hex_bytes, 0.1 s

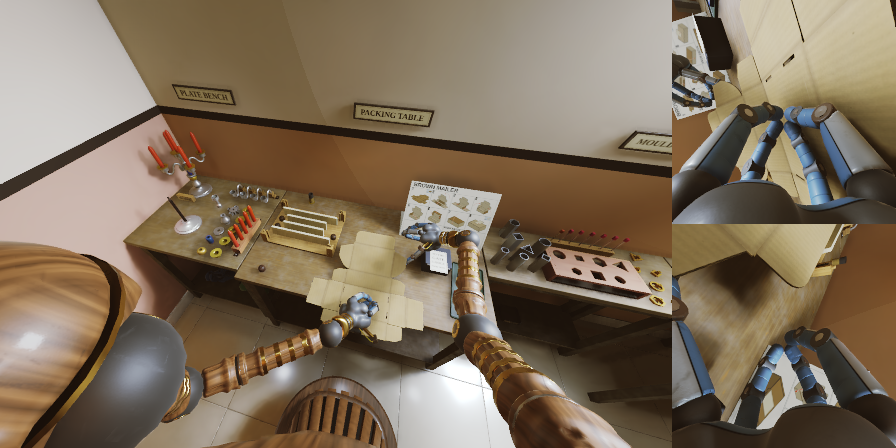R 348 867 691, -61 58 55, 31 -46 83, 146, tips 0 -151 152, 15 0 179, 0 15 179, -15 0 179. L 144 949 378, 58 58 58, 21 58 -79, 10, tips 0 15 178, 15 0 179, 0 -15 179, -15 -2 179. Base. Camera 1755, 0 75 66, 100 0 0

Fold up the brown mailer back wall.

8137AF7DE7F78328ED3B08007E27E2800800800800800800800800800800800800800800800E01800800800800800800800800800800800800800800800
